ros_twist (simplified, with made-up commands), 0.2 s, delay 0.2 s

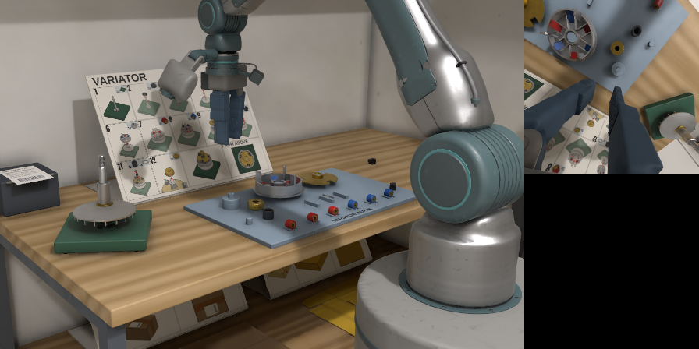R 609 -28 154, 0 1 -100, -28 96 1, 27. Base. Camera -404 795 460, 71 -65 -28, -68 -74 1

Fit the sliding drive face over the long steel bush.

twist: {linear: {x: -0.017, y: -0.253, z: -0.082}, angular: {x: -0.01, y: 0.02, z: 0.37}}
gripper: {position: 0.027}
cmd_vel: {linear: {x: 0.000, y: 0.000}, angular: {z: 0.00}}
